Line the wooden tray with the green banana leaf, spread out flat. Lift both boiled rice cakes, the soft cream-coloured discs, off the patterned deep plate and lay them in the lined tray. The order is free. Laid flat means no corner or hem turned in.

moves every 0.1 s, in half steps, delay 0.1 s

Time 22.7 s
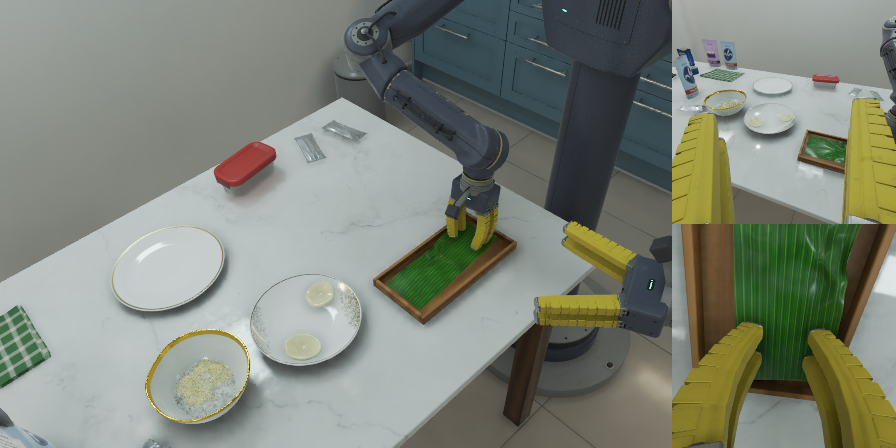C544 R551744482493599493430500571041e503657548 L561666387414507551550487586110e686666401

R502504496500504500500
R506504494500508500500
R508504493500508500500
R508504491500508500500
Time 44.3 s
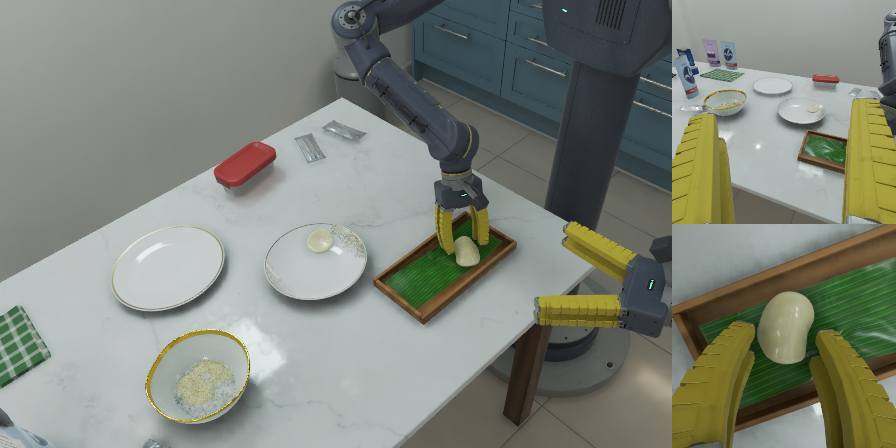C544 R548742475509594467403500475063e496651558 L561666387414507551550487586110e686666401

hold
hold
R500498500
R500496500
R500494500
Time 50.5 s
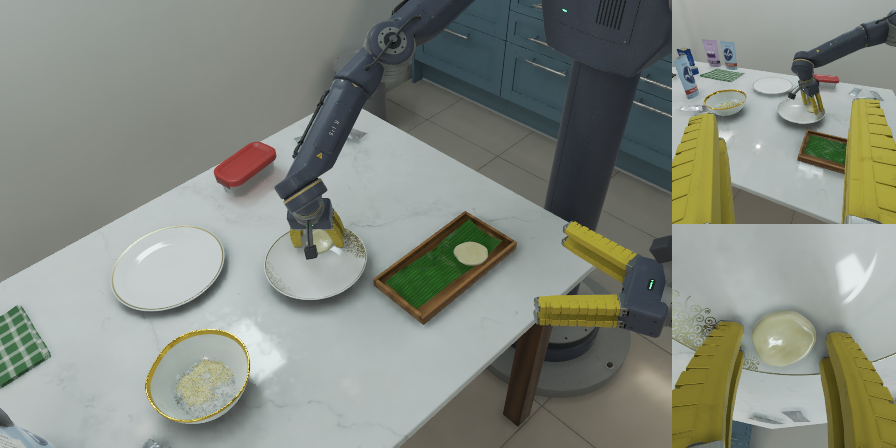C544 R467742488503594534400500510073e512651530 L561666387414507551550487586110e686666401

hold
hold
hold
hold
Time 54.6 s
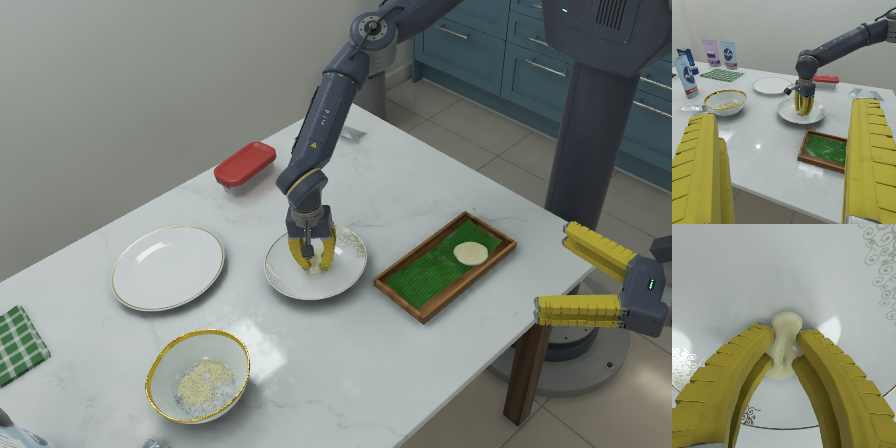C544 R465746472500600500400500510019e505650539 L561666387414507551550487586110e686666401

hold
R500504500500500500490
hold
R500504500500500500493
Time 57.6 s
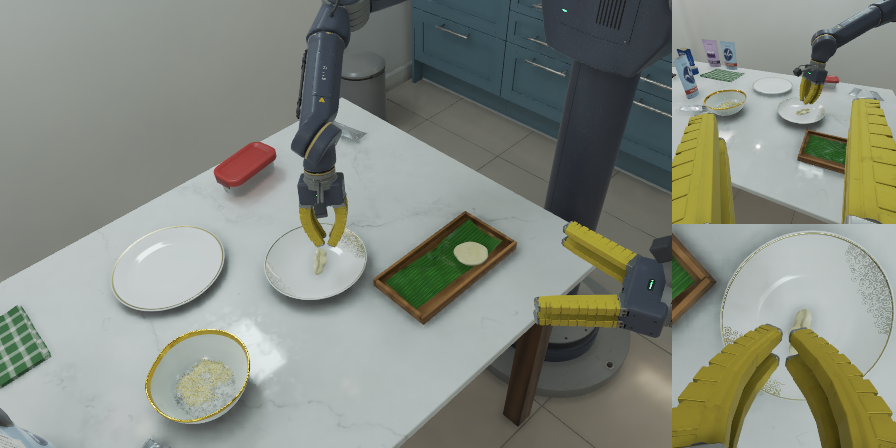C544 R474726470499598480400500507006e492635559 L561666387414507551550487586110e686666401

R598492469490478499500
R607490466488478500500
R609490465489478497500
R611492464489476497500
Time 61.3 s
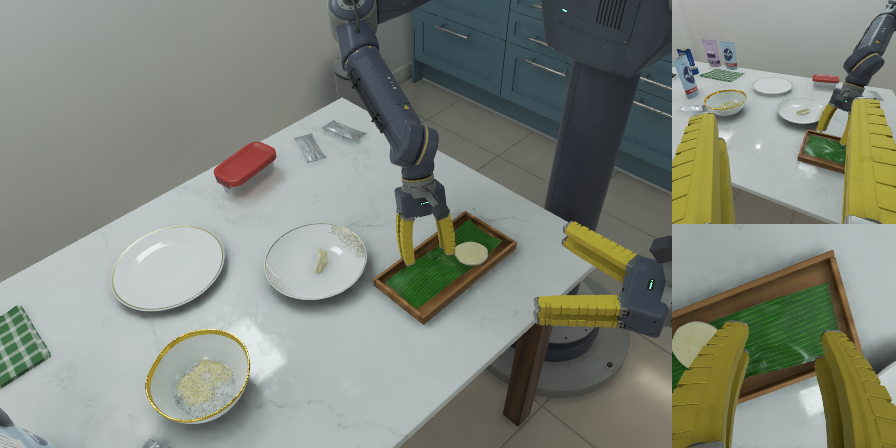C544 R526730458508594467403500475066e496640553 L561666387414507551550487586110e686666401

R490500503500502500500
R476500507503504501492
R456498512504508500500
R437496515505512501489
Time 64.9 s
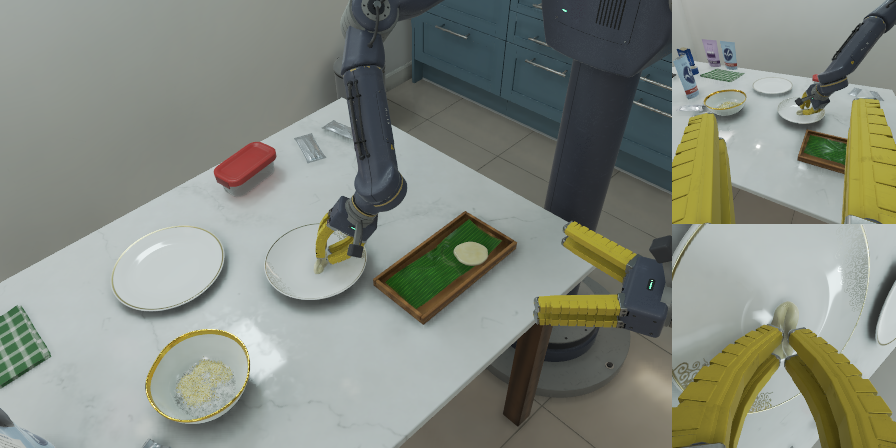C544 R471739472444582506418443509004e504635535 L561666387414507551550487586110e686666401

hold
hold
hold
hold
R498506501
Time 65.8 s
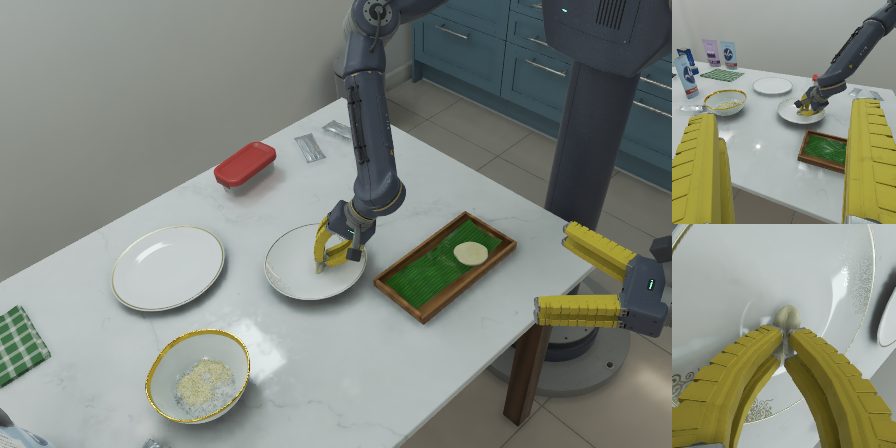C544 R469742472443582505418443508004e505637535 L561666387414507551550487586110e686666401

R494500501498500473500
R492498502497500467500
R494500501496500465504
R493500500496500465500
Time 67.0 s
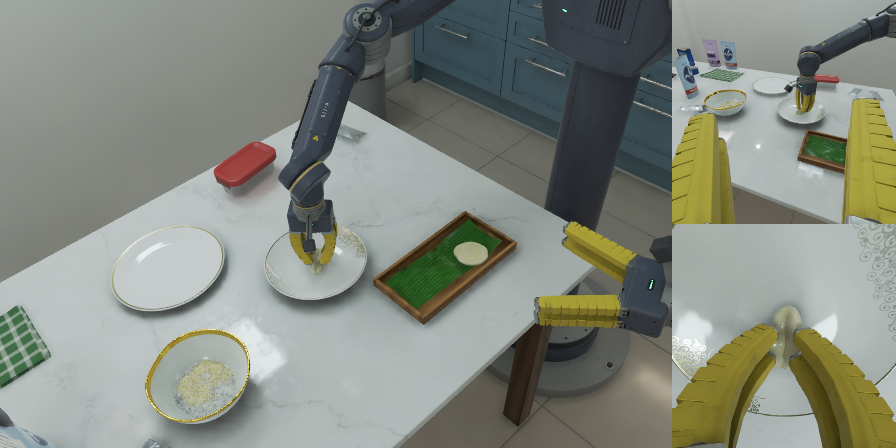C544 R466742473500600500401500510013e503646542 L561666387414507551550487586110e686666401

R500500500501500502503
hold
R500500500500500500500
R500502500
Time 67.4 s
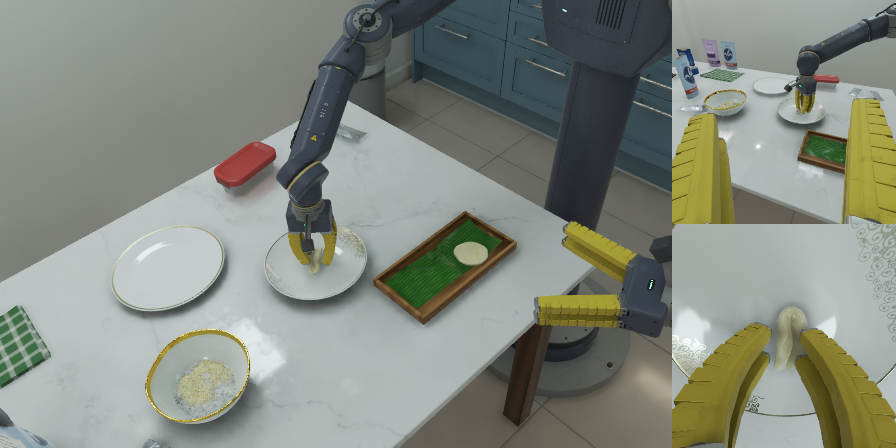C544 R466742473500600500401500510026e503647542 L561666387414507551550487586110e686666401

hold
hold
hold
R500502500500500500503
R498504501
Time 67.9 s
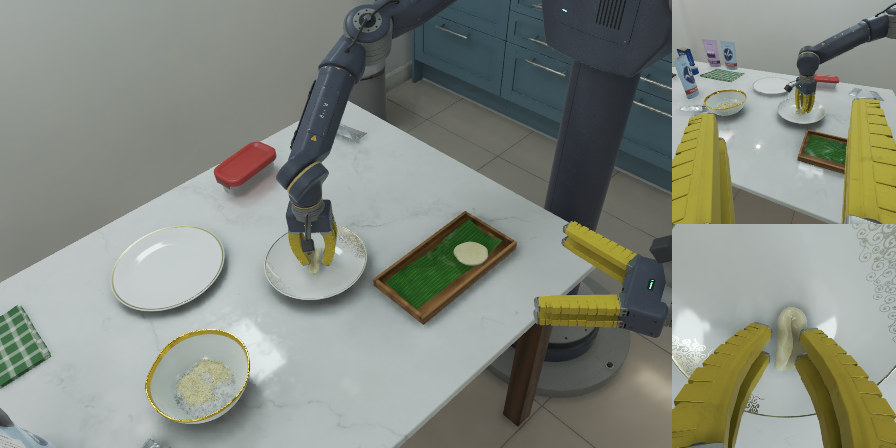C544 R466742473500600500401500510026e503647542 L561666387414507551550487586110e686666401

R498508501
R498508501500500500505
R500508500
R500506500
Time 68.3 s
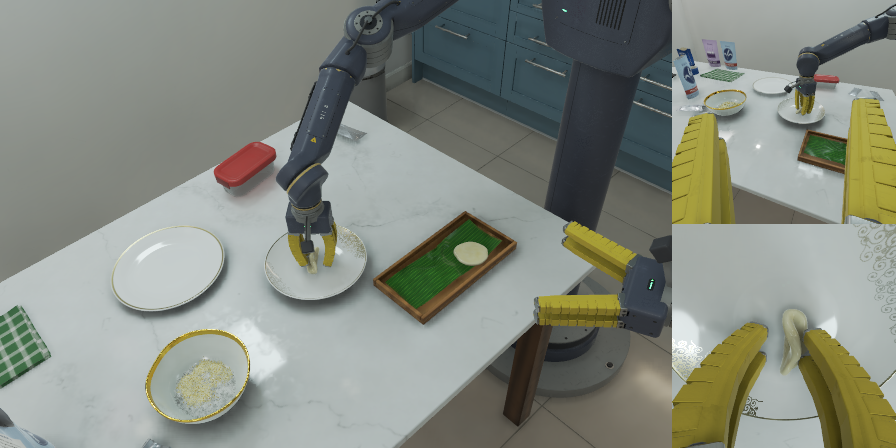C544 R465743473500600500401500510033e503648541 L561666387414507551550487586110e686666401

R500506500
R499502498
R500496500
R500490500499500498500
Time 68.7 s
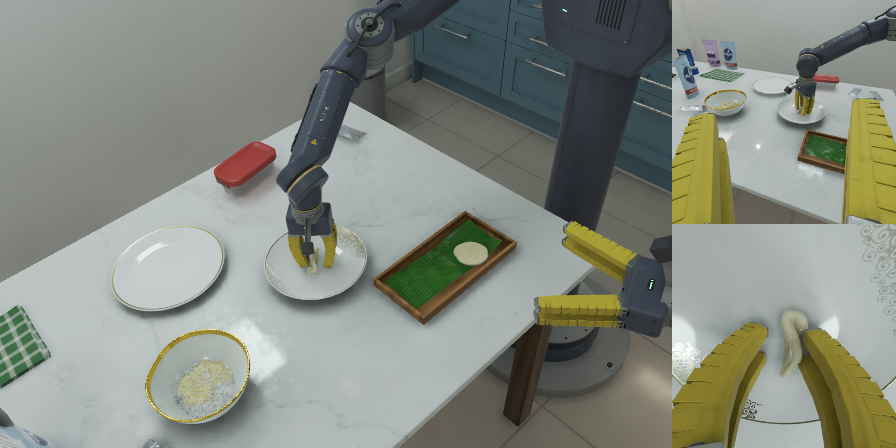C544 R465744473500600500401500510033e504649541 L561666387414507551550487586110e686666401

R496482500490500494500
R495476499481500490500
R489472502473502485500
R491472501470502480500
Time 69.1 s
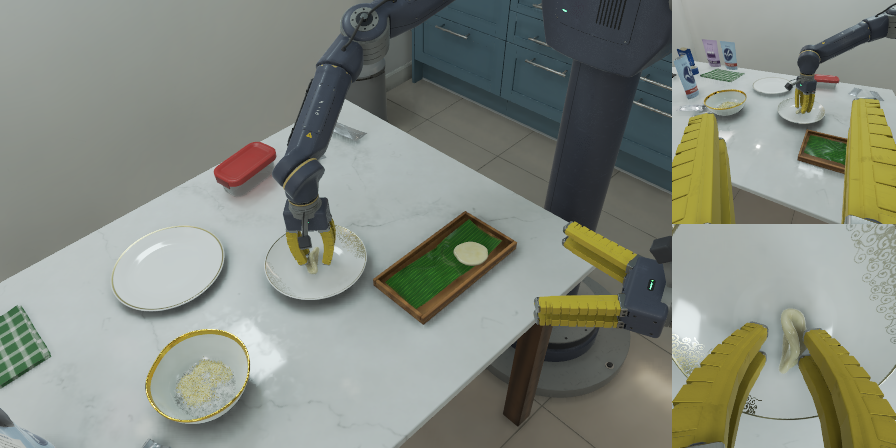C544 R465741472503600494401504510033e501647545 L561666387414507551550487586110e686666401

R489476502469504479500
R491482501472504479500
R495490499482502485500
R499498498
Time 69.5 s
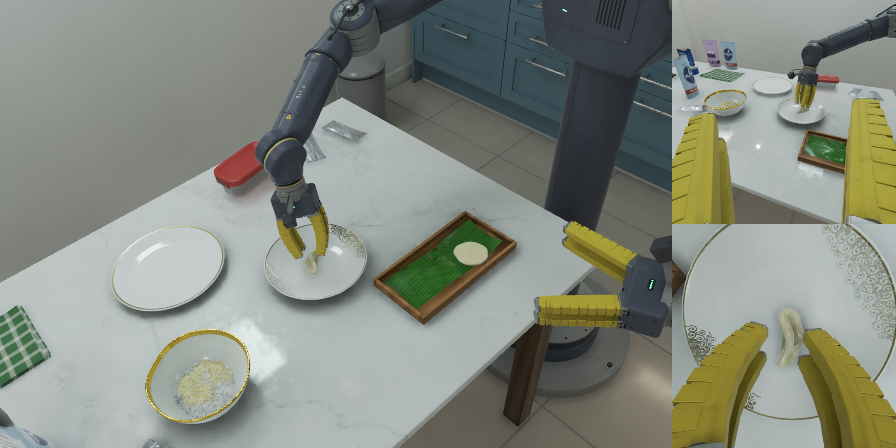C544 R463736473516595474402519510033e496648556 L561666387414507551550487586110e686666401

hold
hold
R491504489502500499473
R485508478502500496500
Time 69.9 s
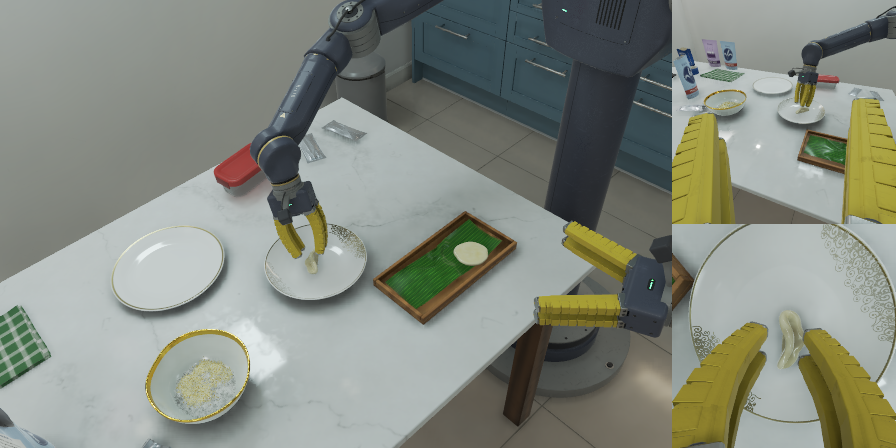C544 R463736472519594471403523509033e496650557 L561666388414507551550487586110e686666401

R486508480501500495500
R490508494
R492508502501500497500
R496508500
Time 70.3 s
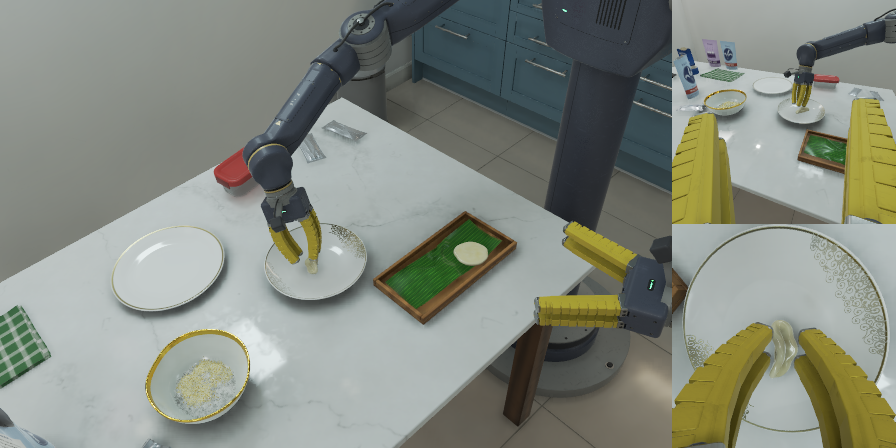C544 R460737470522593471404525510017e502652546 L561666387414507551550487586110e686666401

R499508498500500500500
R500510500
R498514501
R499514498
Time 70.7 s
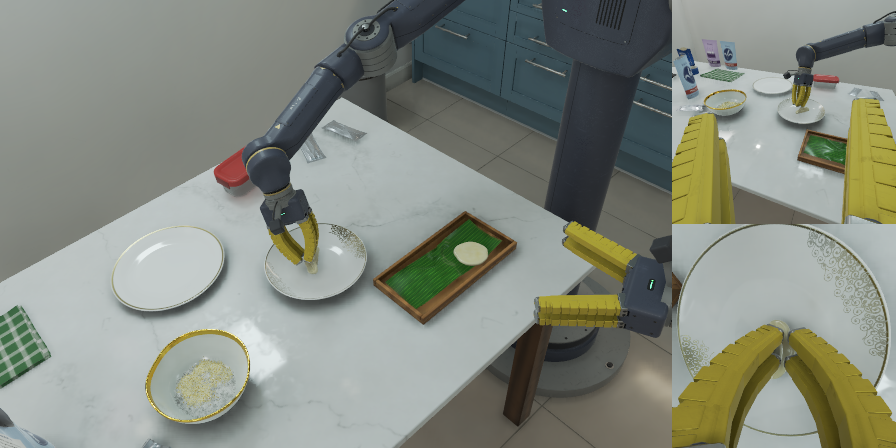C544 R459739470522593472404526510004e504654543 L561666388414507551550487586110e686666401

R502512499
R503510501
R503508501501500502500
R504504500500500504500
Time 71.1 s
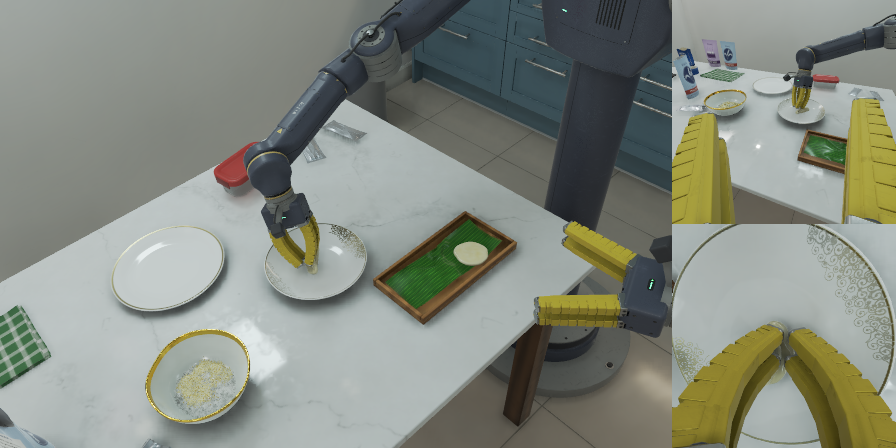C544 R460741470522593472404526510004e507656541 L561666387414507551550487586110e686666401

R508502498502500508500
R509502499501500509505
R511502498500500507500
R505500501499500505509
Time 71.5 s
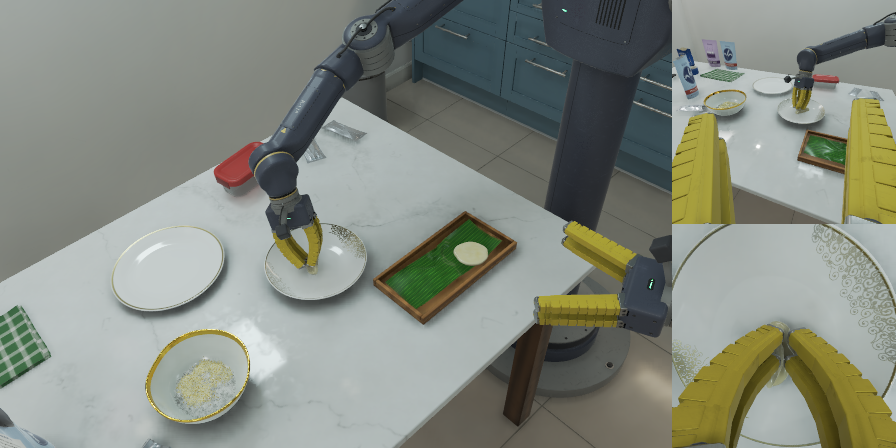C544 R461742469518594473403522510004e502655547 L561666387414507551550487586110e686666401

R504498500500500504500
R502498499500500504503
R502500499500500504500
R503502501500500504500
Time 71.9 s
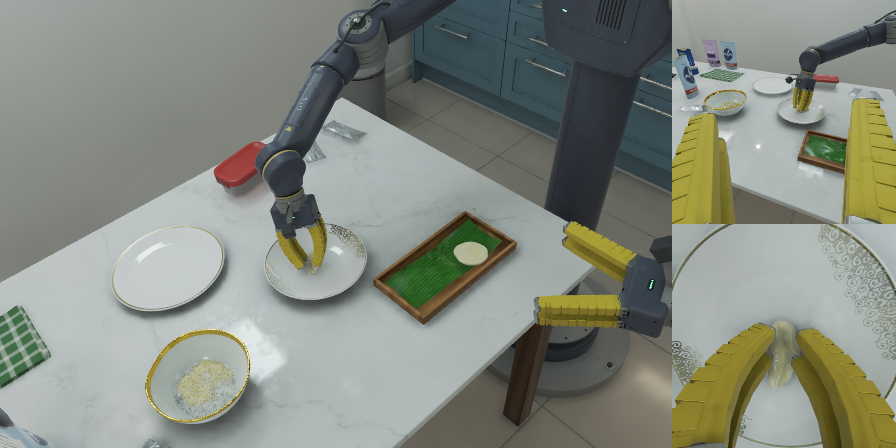C544 R462742469515595472402518510019e500653551 L561666387414507551550487586110e686666401

R504502500500500504500
R503500501500500504500
hold
hold
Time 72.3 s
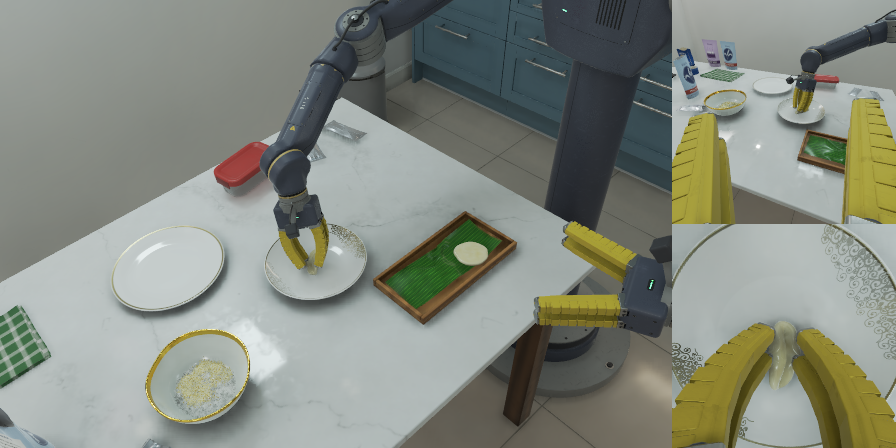C544 R463742469511596473402515510019e499652553 L561666387414507551550487586110e686666401

hold
R502504499503500505503
R502504499505500509507
R503504498509500511500
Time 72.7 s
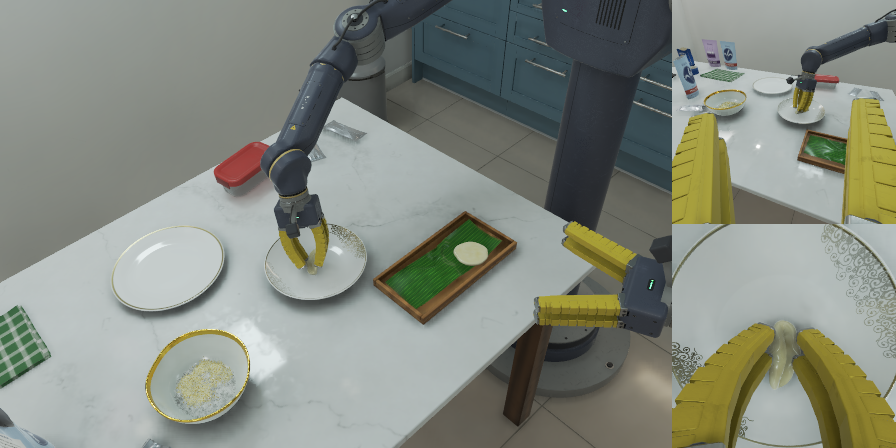C544 R463742470510596473401513510019e498652553 L561666387414507551550487586110e686666401

R502504499510500513509
R502506499511500515500
R501504502511500512503
R502504499509500508500
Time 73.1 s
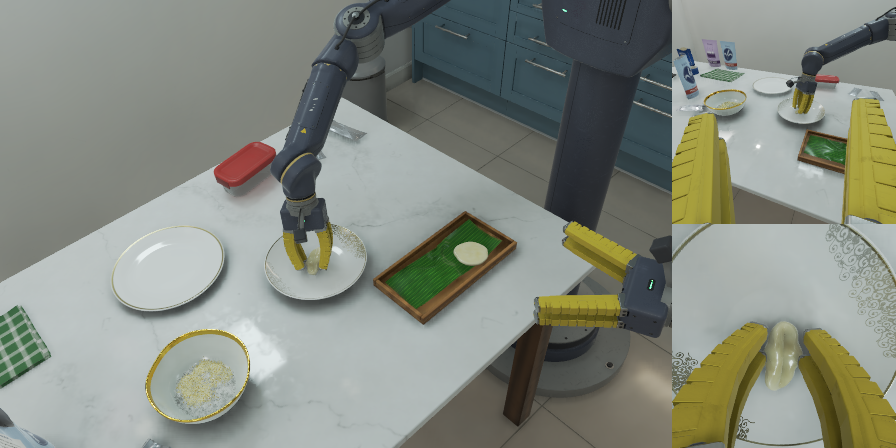C544 R463743469501598479401504510032e499650551 L561666387414507551550487586110e686666401

R502502499506500503504
R500502500504500500500
R498500501504500500500
hold
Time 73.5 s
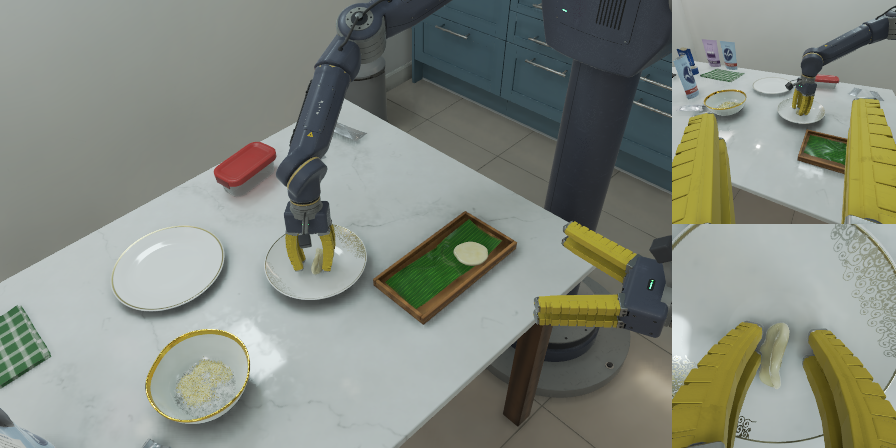C544 R463744469498599485401500511042e500649548 L561666387414507551550487586110e686666401

hold
hold
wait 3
R500496500
R501488502
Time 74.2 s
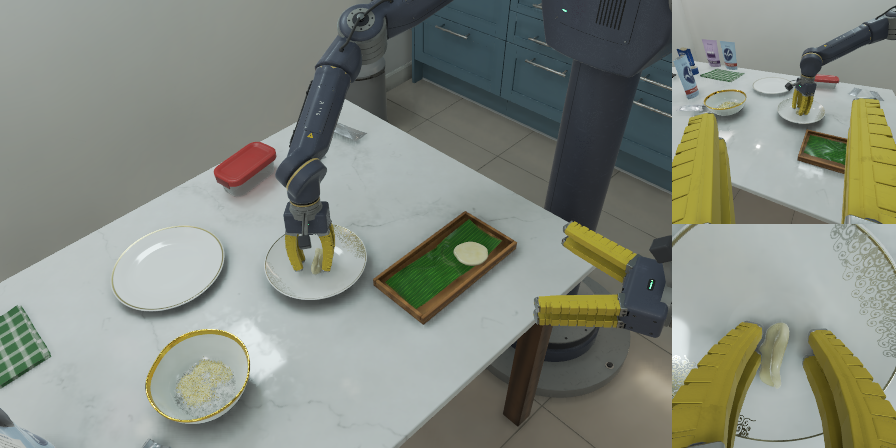C544 R463744469498599486401500510042e500649547 L561666387414507551550487586110e686666401

R500478507
R500474512
R500474516
R503478517
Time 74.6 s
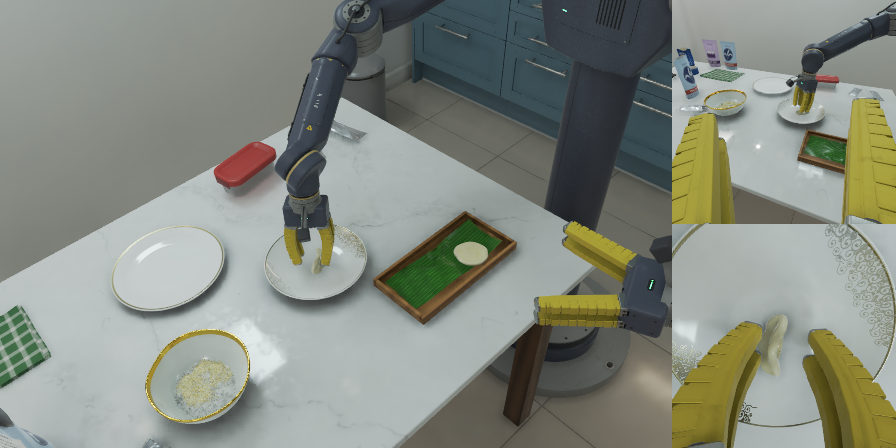C544 R463739471498599486401499510042e498646550 L561666387414507551550487586110e686666401

R503486512
hold
hold
hold
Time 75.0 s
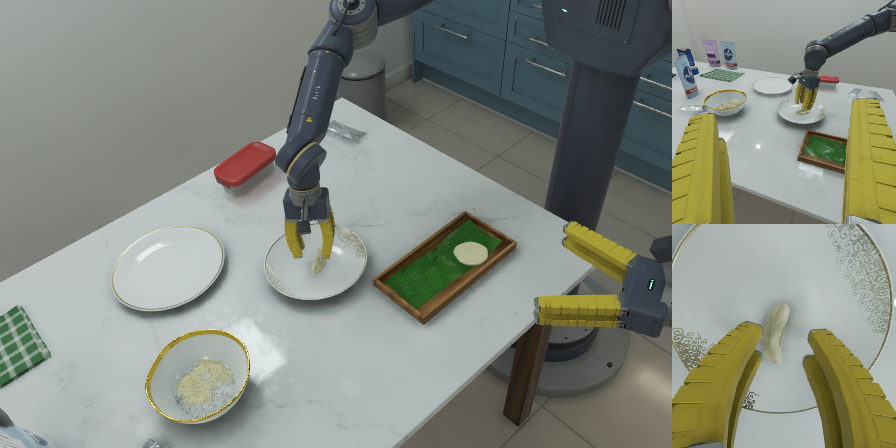C544 R464737473498599486401500510042e496643554 L561666387414507551550487586110e686666401

R504498495503500510464
R510498490507500519500
R517498486506500527500
R520502486504500530500
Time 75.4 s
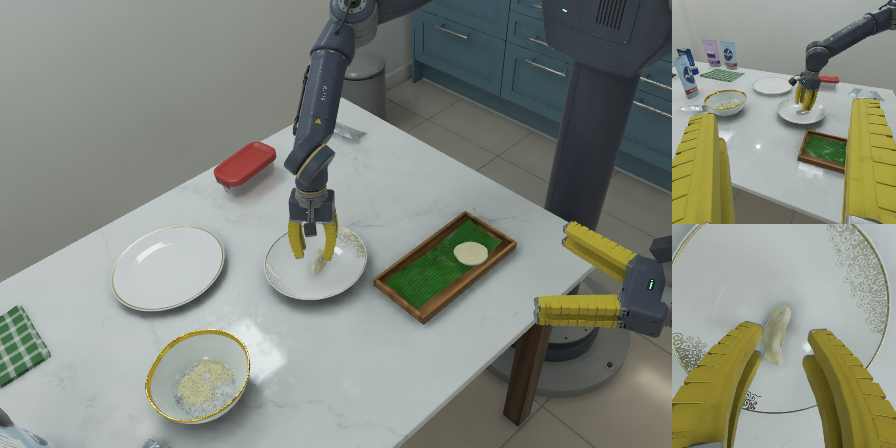C544 R465737471490599488401491510042e496641552 L561666387414507551550487586110e686666401

R519506489504500530500
R516508491503500526500
R510512494503500517500e510492478
R505514497501500509500e507498484
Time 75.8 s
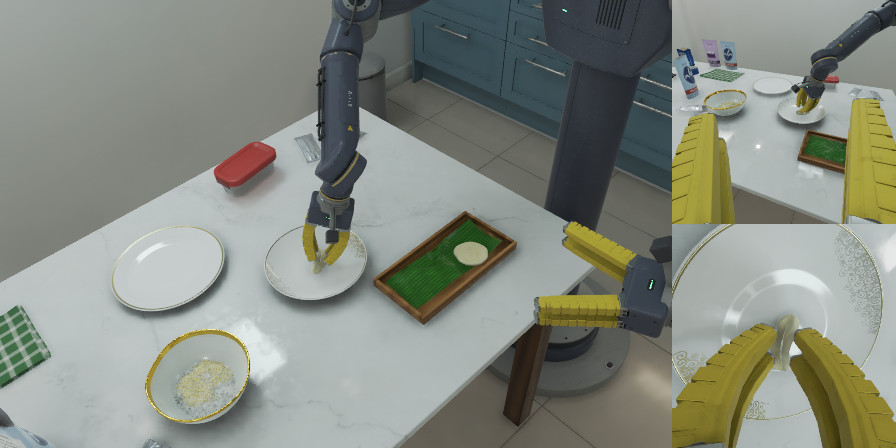C544 R469738469471595491405472510008e497637548 L561666387414507551550487586110e686666401

R500514500
R498516501501500497500
R498514501500500496500
R497510499499500494500
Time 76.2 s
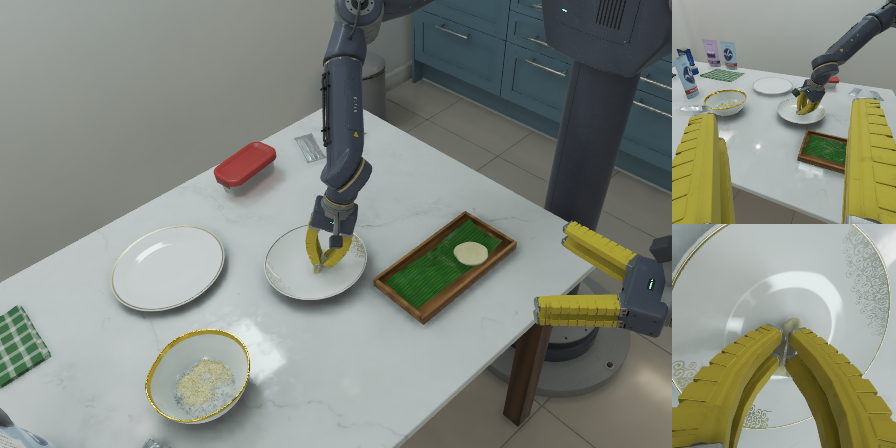C544 R469741469470595491405470510005e498638546 L561666387414507551550487586110e686666401

R496506500500500493500
R492504502499500491500
R493504500497500488500
R489502502498500485504
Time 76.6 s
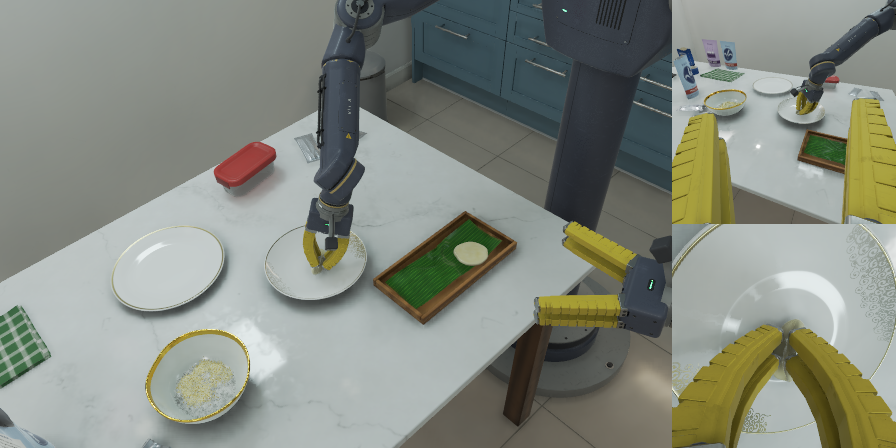C544 R468742469475596491404476510005e498640547 L561666387414507551550487586110e686666401

R491502501499500482500
R494502501497500479500
R495504503497500479500
R494506501498500480500
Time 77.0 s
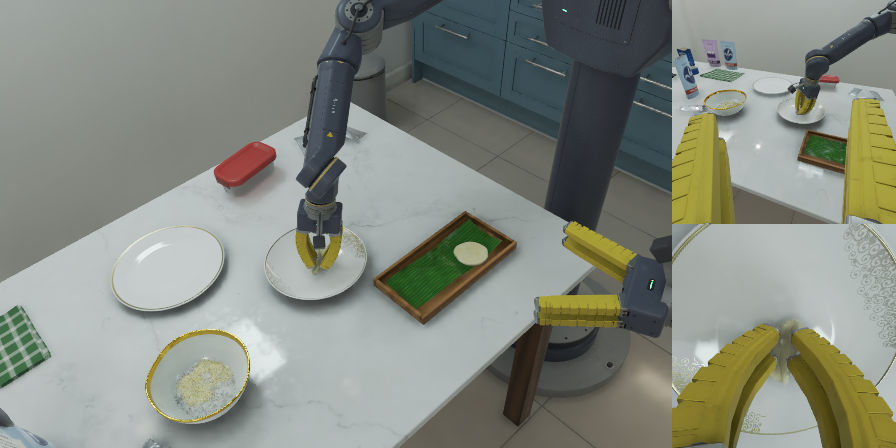C544 R466743470488599489401489510010e498643548 L561666387414507551550487586110e686666401

R497508499497500483500
R500508500497500488500
R500508500501500495500
R502510499503500498500
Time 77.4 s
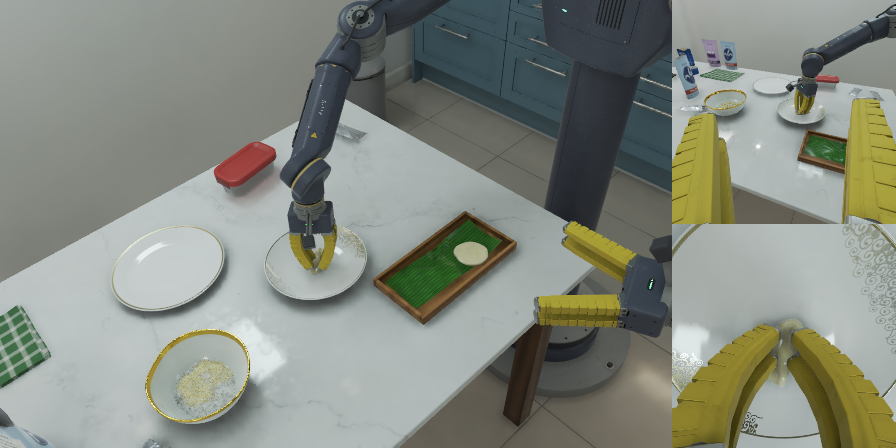C544 R465744470498599488401500511010e500647547 L561666388414507551550487586110e686666401

R502510499
R501508502502500499506
hold
hold
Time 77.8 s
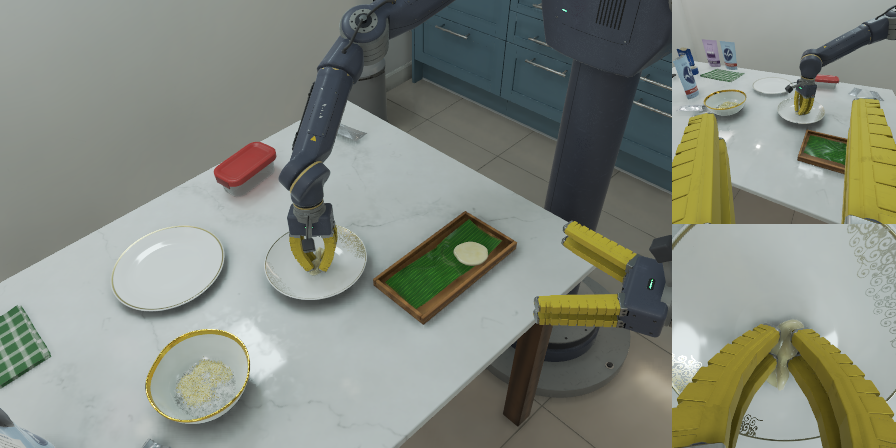C544 R466745470499599489401500510010e501648545 L561666388414507551550487586110e686666401

hold
hold
hold
R500504500500500500504
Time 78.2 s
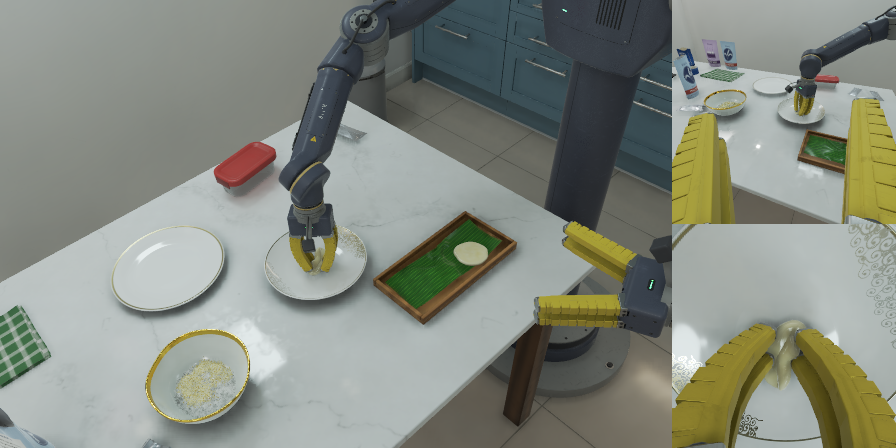C544 R466745470499599490401500510017e501649545 L561666387414507551550487586110e686666401

hold
R500502500501500502503
hold
hold
